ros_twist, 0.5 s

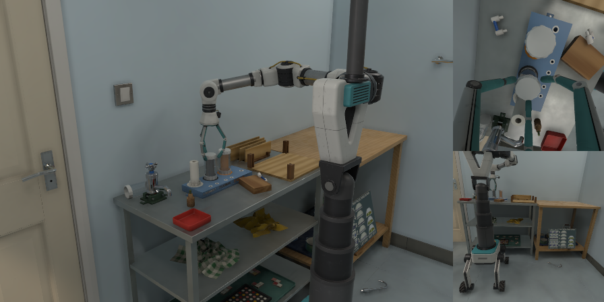R 616 33 952, 1 0 -100, -97 24 -1, 62, tips 0 -37 199, 33 19 199, -33 19 199. Base. Camera -604 1181 1506, 66 -68 -30, -72 -69 -1

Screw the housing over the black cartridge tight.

twist: {linear: {x: 0.001, y: 0.000, z: 0.000}, angular: {x: -0.01, y: -0.01, z: 2.00}}
gripper: {position: 0.064}
thumb: {thumb_x: 0.000, thumb_y: -0.002, thumb_z: 0.000}
index: {index_x: 0.001, index_y: -0.001, index_z: 0.002}
middle: {middle_x: 0.000, middle_y: 0.000, middle_z: 0.000}
cmd_vel: {linear: {x: 0.000, y: 0.000}, angular: {z: 0.000}}
